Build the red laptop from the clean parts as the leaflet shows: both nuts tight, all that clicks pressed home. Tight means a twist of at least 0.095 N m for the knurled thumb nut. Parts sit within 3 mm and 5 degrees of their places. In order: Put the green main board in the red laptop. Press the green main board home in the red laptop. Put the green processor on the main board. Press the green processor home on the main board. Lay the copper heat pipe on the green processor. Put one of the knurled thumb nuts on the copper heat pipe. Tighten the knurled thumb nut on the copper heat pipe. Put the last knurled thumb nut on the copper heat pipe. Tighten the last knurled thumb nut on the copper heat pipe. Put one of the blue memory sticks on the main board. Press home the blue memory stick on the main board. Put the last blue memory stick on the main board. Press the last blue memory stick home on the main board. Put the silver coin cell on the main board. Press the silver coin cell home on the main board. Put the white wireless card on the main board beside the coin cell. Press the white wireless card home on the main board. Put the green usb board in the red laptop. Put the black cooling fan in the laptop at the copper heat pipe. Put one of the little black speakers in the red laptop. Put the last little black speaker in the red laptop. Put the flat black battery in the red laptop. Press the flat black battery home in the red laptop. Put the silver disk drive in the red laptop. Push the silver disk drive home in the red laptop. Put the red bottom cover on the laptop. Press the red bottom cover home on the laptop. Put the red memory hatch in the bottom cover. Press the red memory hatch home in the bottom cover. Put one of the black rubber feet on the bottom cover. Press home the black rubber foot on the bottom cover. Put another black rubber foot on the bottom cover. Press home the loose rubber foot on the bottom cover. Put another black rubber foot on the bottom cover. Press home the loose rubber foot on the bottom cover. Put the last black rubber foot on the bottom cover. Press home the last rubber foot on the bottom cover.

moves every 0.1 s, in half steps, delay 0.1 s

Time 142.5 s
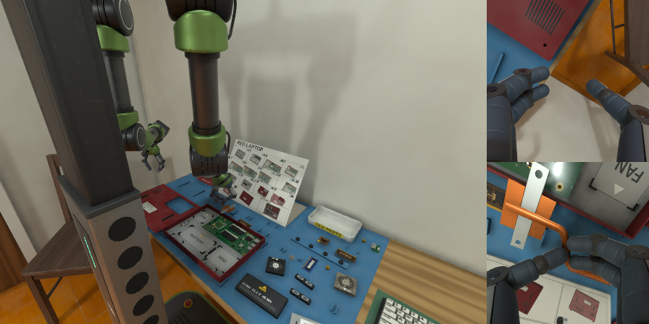C524 R473645461500600500402500519000t500492629i512508631m488508631e477559388 L378632529500600500402500520042t500530646i512471646m488471647e397559441

R455516411
R471524441
R485524468
R493518488
hold
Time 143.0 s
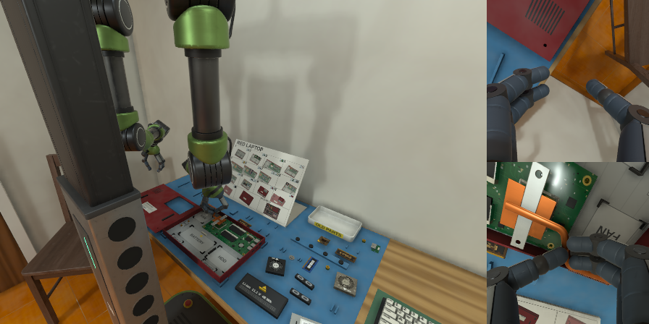C524 R468649451500600500402500519000t500492629i512508631m488508631e478559380 L378632529500600500402500520042t500530646i512471646m488471647e397559441

hold
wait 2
R500502500499498502500
R499504502499496502500
R499506502
R500508500
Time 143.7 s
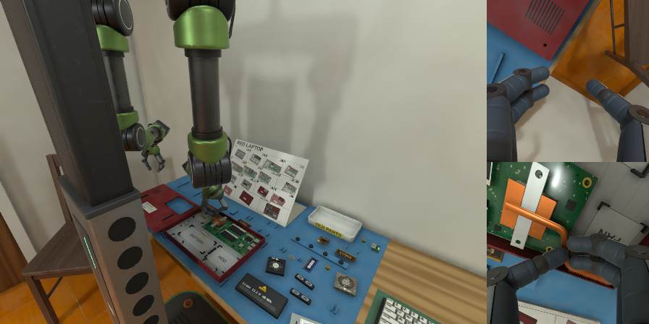C524 R468650451499600500402499518000t500492629i512508631m488508631e478559381 L378632529500600500402500520042t500530646i512471646m488471647e397559441

R501508498
R501508498
R499508497
R498508499
R499506497
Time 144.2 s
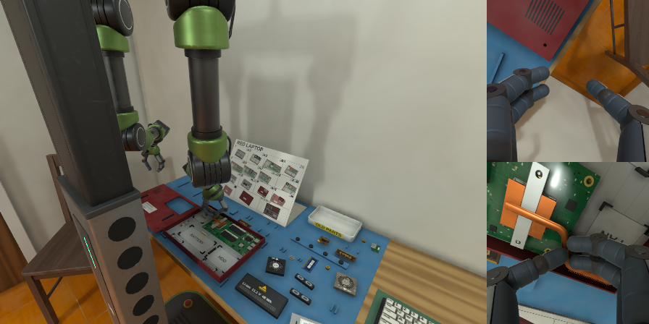C524 R468652452499600499402499518000t500492629i512508631m488508631e478559382 L378632529500600500402500520042t500530646i512471646m488471647e397559441

R501504498
R501502498
hold
hold
Rt500505497i500495498m500495497
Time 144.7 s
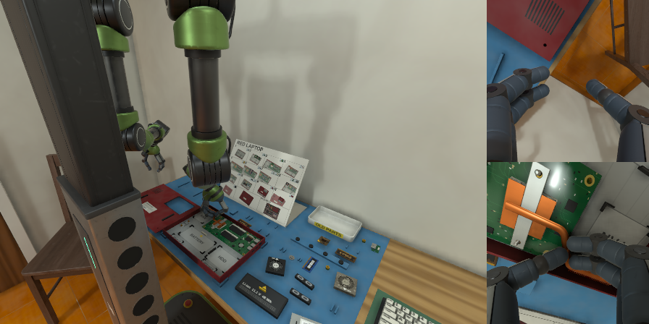C524 R468653452499600499402499518000t500492629i512508631m488508631e478559382 L378632529500600500402500520042t500530646i512471646m488471647e397559441

Rt500502499i500498499m500498499
Rt500499500i500501500m500501500
Rt500498500i500502500m500502500
Rt500496500i500504500m500504500
Rt500495500i500506500m500506500
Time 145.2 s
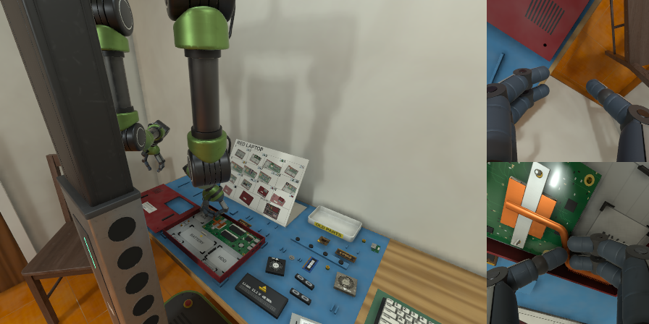C524 R468653452499600499402499518003t500490629i512509631m488509631e478559382 L378632529500600500402500520042t500530646i512471646m488471647e397559441

Rt500496501
Rt500497501
Ri500501500
R499494497t500499500
R499488497
R499478497
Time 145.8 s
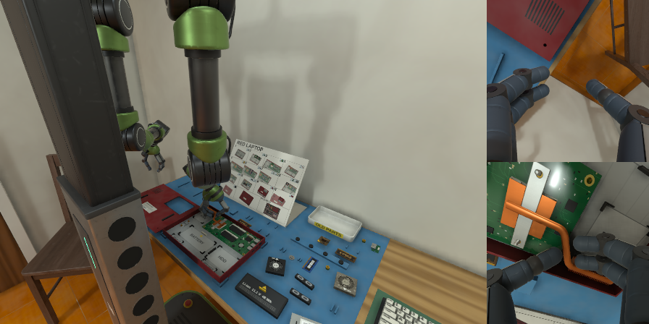C524 R468653452499600499402499518012t500485630i512514631m488514631e478559382 L378632529500600500402500520042t500530646i512471646m488471647e397559441

R501472498
R501476498
hold
hold
hold
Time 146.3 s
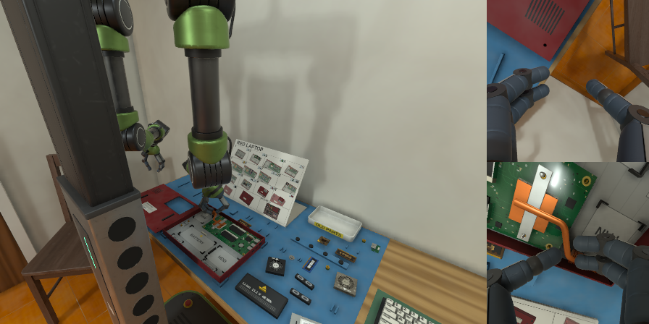C524 R468649452499600500402499518012t500485629i512514631m488514631e478559380 L378632529500600500402500520042t500530646i512471646m488471647e397559441

hold
R499490497
R499482497
R499478497
R499480497
R501486498
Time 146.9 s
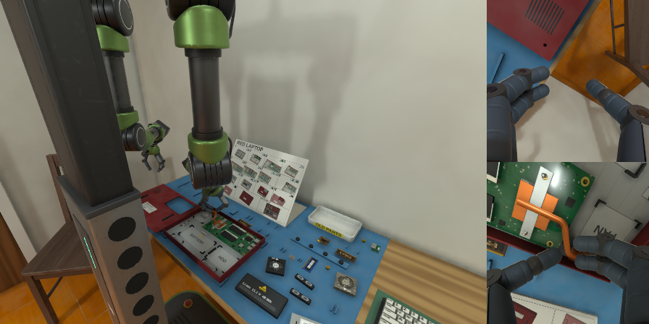C524 R468646451499600499402499518012t500485629i512514631m488514631e479559379 L378632529500600500402500520042t500530646i512471646m488471647e397559441

hold
hold
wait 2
R499498497
Re502512496 L501496498e499512497
R499498497e504522493 Le500522496
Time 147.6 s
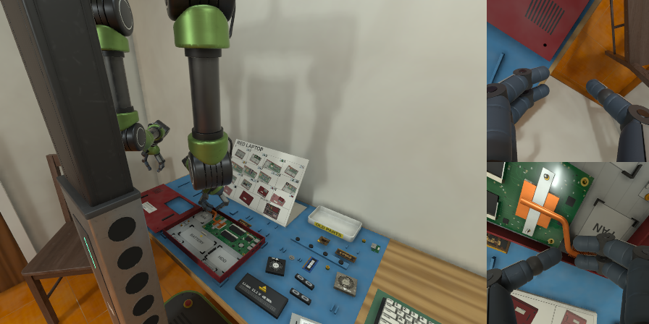C524 R468645452499600499402499518012t500485629i512514631m488514631e479560379 L378632529500600500402500520042t500530646i512471646m488471647e397559441

Re503534490 Le501534494
Re504542488 Le501540494
Re504546488 Le501546494
Re504550488 L499498497e501550494
Re503552490 Le500552496
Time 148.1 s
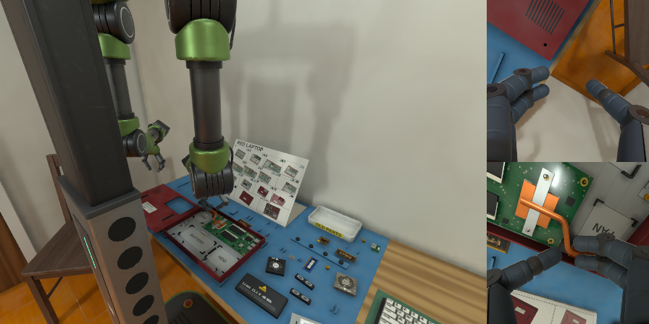C524 R468645452499600500402499518012t500485629i512514631m488514631e480568376 L378632529500600500402500520042t500530646i512471646m488471647e397567440

Re504550491 Le499550497
Re503546495 Le501546498
Re502540496 L499500497e500540500
Re501532498 Le500532500
hold
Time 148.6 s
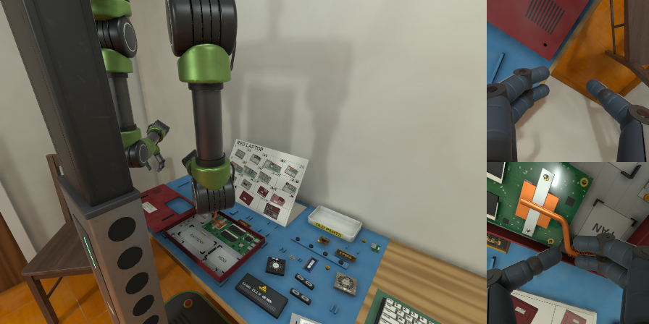C524 R468645452499600500402499518012t500485629i512514631m488514631e480577375 L378632529500600500402500520042t500530646i512471646m488471647e397576439

hold
hold
hold
R520502487500504500500t500497500i500503500m500503500
R542502474500512500500
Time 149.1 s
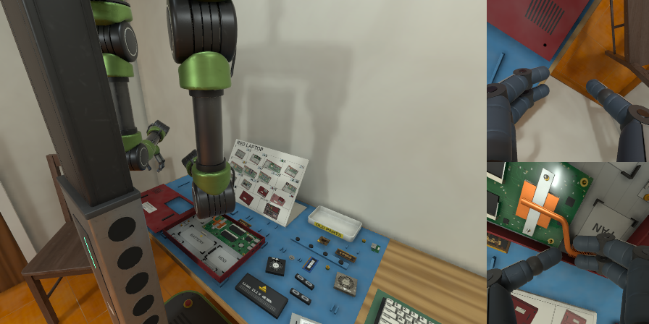C524 R469645451499600499402499518013t500484629i512514631m488515631e481578374 L378632529500600500402500520042t500530646i512471646m488471647e397577439

R573502456500524500500
R595502442501536498500
R612502431501546498500
R620502428501552498500
R623504427501558498500
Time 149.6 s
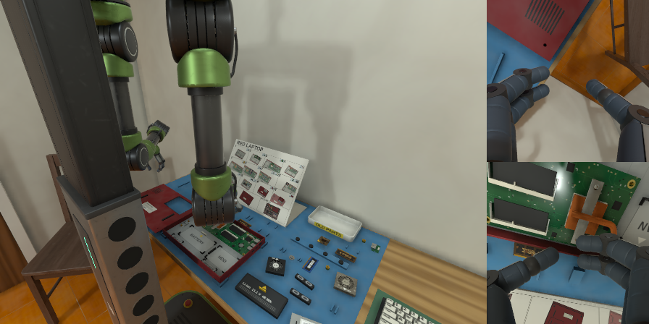C524 R488645440499600500409499542018t500482629i512517631m488517631e481577363 L378632529500600500402500520042t500530646i512471646m488471647e397577439

R624504425501562498500
R624504425499566497500
R624504425499566497500
R624504425500566496500
R626506426502566496500
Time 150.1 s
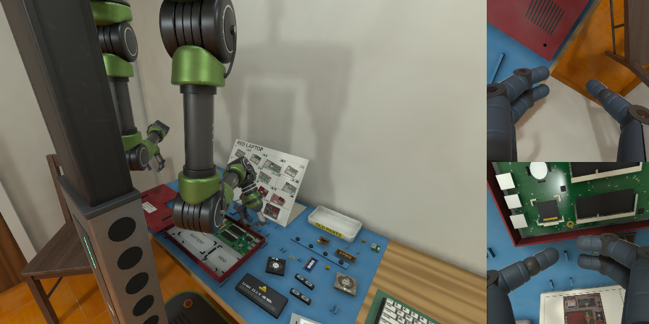C524 R516646424499600501440499580018t500482629i512517631m488517631e473576359 L378632529500600500402500520042t500530646i512471646m488471647e397577439

R626506426502564496500
R626506426499562497500
R626506426499558497500
R628506427499554497500
R628506425499550497500
